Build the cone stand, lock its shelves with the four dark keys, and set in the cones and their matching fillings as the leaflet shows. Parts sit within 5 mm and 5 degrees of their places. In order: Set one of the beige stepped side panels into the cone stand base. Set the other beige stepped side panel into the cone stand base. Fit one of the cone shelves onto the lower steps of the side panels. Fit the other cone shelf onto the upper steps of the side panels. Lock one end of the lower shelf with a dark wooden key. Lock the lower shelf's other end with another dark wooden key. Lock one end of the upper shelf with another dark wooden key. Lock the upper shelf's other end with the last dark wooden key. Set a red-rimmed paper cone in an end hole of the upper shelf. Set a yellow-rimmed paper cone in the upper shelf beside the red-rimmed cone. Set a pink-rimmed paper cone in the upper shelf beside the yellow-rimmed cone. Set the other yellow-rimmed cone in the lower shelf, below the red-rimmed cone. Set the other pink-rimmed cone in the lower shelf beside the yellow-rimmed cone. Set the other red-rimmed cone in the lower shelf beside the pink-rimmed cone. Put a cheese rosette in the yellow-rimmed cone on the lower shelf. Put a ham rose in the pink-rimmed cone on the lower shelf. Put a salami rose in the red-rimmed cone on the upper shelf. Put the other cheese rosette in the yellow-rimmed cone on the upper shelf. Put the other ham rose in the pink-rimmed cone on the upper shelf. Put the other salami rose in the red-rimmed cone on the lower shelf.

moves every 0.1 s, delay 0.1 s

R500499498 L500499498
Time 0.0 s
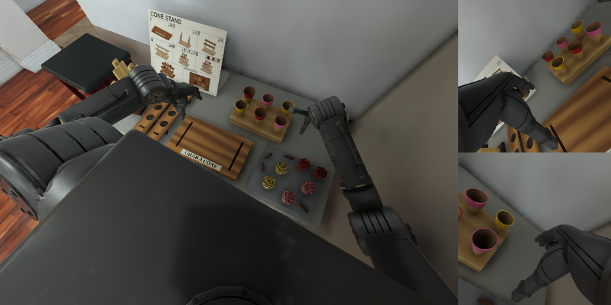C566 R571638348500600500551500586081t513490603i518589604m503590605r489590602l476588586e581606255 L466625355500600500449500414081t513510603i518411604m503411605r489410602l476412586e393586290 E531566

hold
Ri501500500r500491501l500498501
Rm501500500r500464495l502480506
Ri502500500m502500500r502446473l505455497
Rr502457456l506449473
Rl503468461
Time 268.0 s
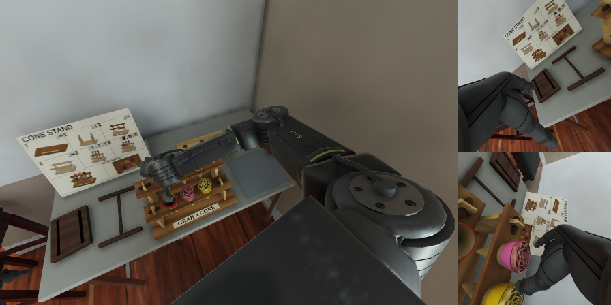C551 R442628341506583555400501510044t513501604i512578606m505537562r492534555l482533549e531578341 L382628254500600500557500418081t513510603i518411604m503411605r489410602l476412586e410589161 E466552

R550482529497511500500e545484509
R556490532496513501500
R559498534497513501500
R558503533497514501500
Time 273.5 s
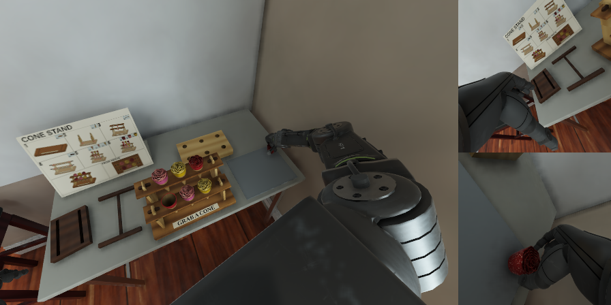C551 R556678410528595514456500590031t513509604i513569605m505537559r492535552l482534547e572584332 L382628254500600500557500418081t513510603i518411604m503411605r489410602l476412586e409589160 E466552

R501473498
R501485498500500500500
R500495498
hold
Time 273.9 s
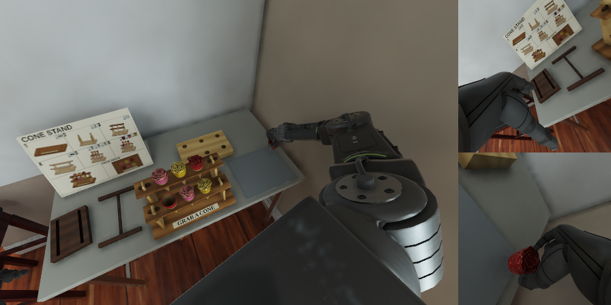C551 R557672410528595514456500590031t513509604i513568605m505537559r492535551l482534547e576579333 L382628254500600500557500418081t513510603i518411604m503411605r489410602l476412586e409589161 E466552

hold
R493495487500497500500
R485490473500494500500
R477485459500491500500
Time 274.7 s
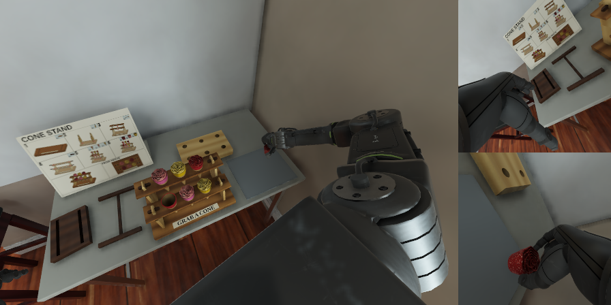C551 R544664389526595518442500581030t513510604i513568605m505537559r492535551l482534547e589571327 L382628254500600500557500418081t513510603i518411604m503411605r489410602l476412586e409589161 E466552

R467479444499487500500
R467480444499487500500
R466479445499487500500
R464479446499487500500
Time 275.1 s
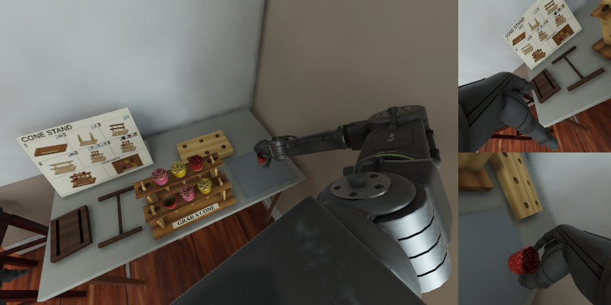C551 R533657371523595522430501572030t513510604i513568605m505537559r492535551l482534547e593567324 L382628254500600500557500418081t513510603i518411604m503411605r489410602l476412586e409589161 E466552

R461479448499487500500t501504500i499496500m500500499l501500499
R458479451499487500500e495501505
R455479454499486500500
R453479457499487500500
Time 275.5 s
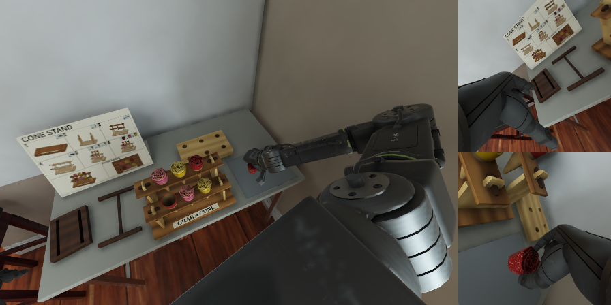C551 R521651356520595524421501562030t513510605i512568605m505537558r492535551l482534547e592567325 L382628254500600500557500418081t513510603i518411604m503411605r489410602l476412586e409589161 E466552

R451479460500487500500
R449478463500487500500
R447478466500487500500
R445479470499487500500
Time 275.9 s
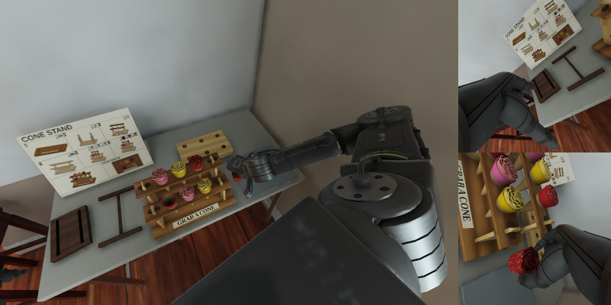C551 R503643343517595527413502549030t513510605i512568605m505537558r492535551l482534547e585573330 L382628254500600500557500418081t513510603i518411604m503411605r489410602l476412586e409589161 E466552

R443479473499487500500e455519520
R442479476500487500500e450516520
R441479478500487500500e446513519
R440481479500487500500e443512516
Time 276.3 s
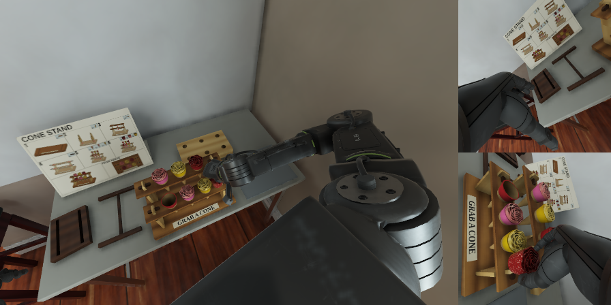C551 R481636333512595529406502533030t513510605i512568605m505537558r492535551l482534547e568580336 L382628254500600500557500418081t513510603i518411604m503411605r489410602l476412586e410589161 E466552

R439483480500487500500t499504500i501496500e442510514
R439487480500487500500e439508510
R440493480500487500500
R444503481500488500500
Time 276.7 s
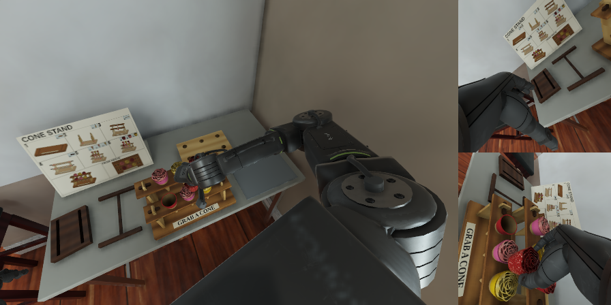C551 R462631327509595530402503520029t513510605i512567605m505537558r492535551l482534547e547583340 L382628254500600500557500418081t513510603i518411604m503411605r489410602l476412586e410589161 E466552

R451514484500489501500
R465524488500492501500
R480529493500495501500
R492523497
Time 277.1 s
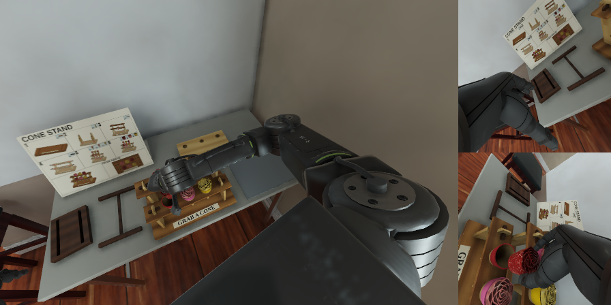C551 R446636322506595531400504508029t513510605i512567605m505537558r492535551l482534547e535588338 L382628254500600500557500418081t513510603i518411604m503411605r489410602l476412586e410589161 E466552

R499513499
hold
hold
hold
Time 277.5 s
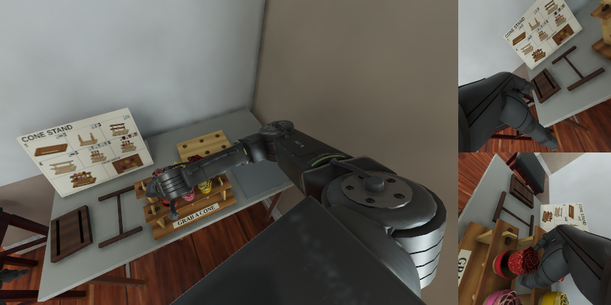C551 R444641321505595531400503507029t513510605i513567605m505537558r492535551l482534547e534589337 L382628254500600500557500418081t513510603i518411604m503411605r489410602l476412586e410589161 E466552

hold
hold
R503499500
R503499501
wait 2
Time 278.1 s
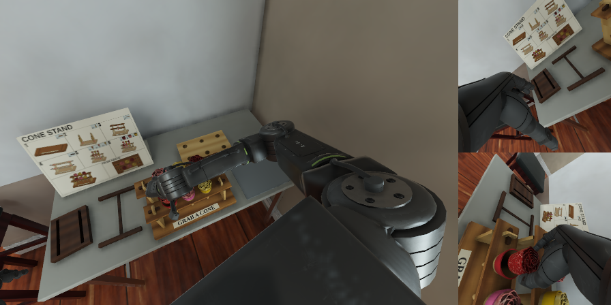C551 R445641321505595531400503507029t513510605i513567605m505537558r492535551l482534547e534589337 L382628254500600500557500418081t513510603i518411604m503411605r489410602l476412586e410589161 E466552

hold
R502509499
R502517499
R502523499
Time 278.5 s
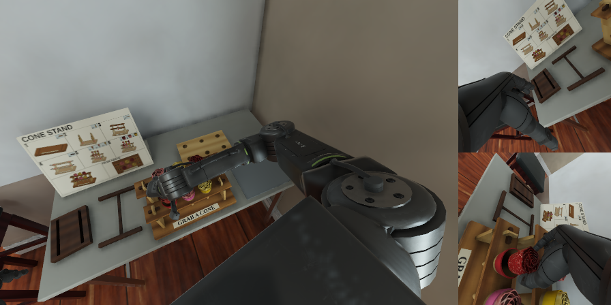C551 R445645321505595531400503507029t512510605i513567605m505537558r492535551l482534547e535590336 L382628254500600500557500418081t513510603i518411604m503411605r489410602l476412586e410589161 E466552

R501522499
R501517500e499504497
R502512499t500503500i500497500
Rt500501500i500499500
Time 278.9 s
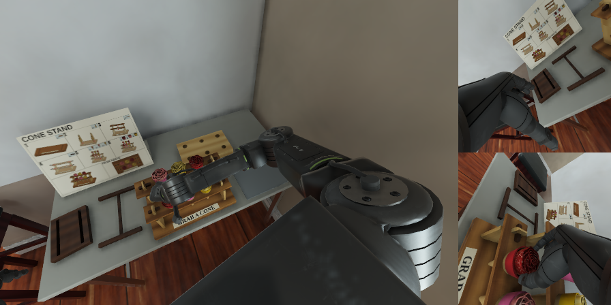C551 R445651321505595531400503507029t512510605i512567605m505537558r492535551l482534547e534593335 L382628254500600500557500418081t513510603i518411604m503411605r489410602l476412586e410589161 E466552

R501502500t500499500i500501500
R501500500499500500500t500499500i500501500
Rt500498500i500502500
Rt500497500i500503500
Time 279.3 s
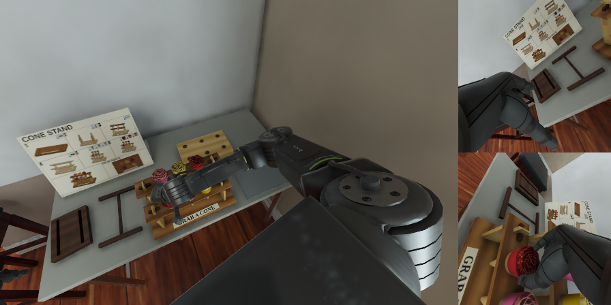C551 R445651321505595530400503507032t513508605i512569605m505537558r492535551l482534547e534593335 L382628254500600500557500418081t513510603i518411604m503411605r489410602l476412586e410589161 E466552

Rt500494500i500507500m500500501r500500501l500500501
Rt500493500i500509500m500500502r500500502
Ri500506500m500500503r500499502l500499502
R502497500m500500503r500499502l500499502
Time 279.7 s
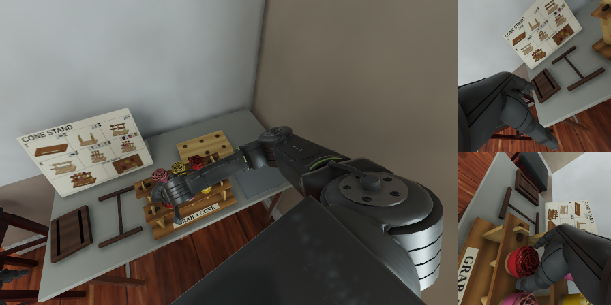C551 R445651321505595530400503507043t512502605i512578606m505537560r492534553l482533548e534593335 L382628254500600500557500418081t513510603i518411604m503411605r489410602l476412586e410589161 E466552

R504486499
R508474498r499500502l500500501
R518465494m500500501l500500501
R530462490
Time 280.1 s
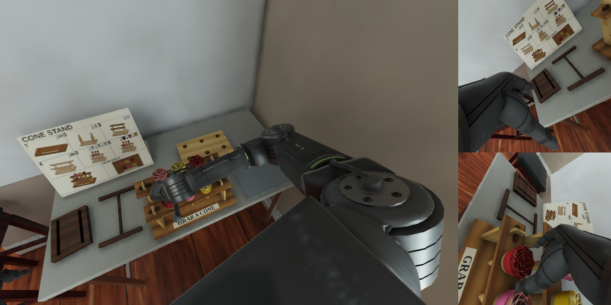C551 R448643320505595531400503507044t513501605i512578606m505537562r491534555l482533550e537590336 L382628254500600500557500418081t513510603i518411604m503411605r489410602l476412586e410589161 E466552

R541463486
R547467484
R547472484e535485506
R543476485
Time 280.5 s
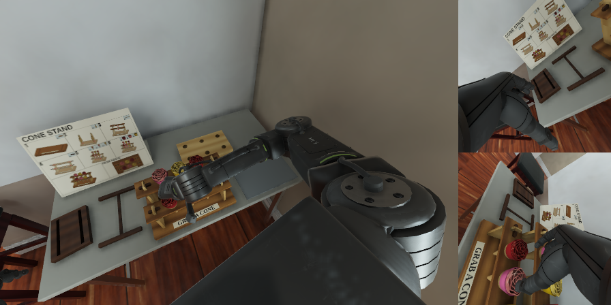C551 R463631315504595531400502507044t513501605i512578606m505537562r491534555l482533550e548586339 L382628254500600500557500418081t513510603i518411604m503411605r489410602l476412586e410589161 E466552

R529484490
R515492495
R505498498
hold
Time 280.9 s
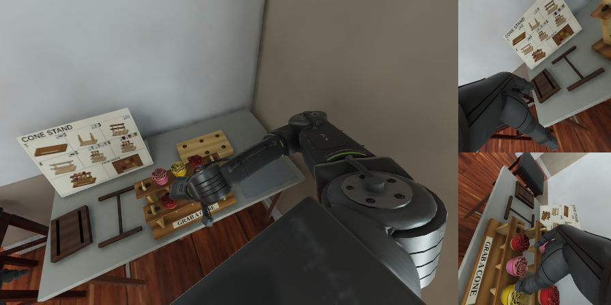C551 R468628313505595530400503507044t513501605i512578606m505537562r491534555l482533550e553583339 L382628254500600500557500418081t513510603i518411604m503411605r489410602l476412586e410589161 E466552

hold
hold
hold
hold
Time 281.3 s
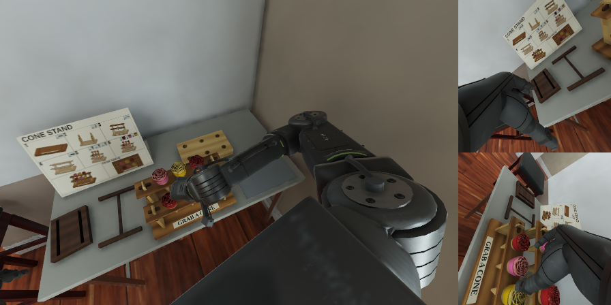C551 R468628313505595530400503507044t513501605i512578606m505537562r491534555l482533550e553583339 L382628254500600500557500418081t513510603i518411604m503411605r489410602l476412586e410589161 E466552

hold
hold
hold
hold
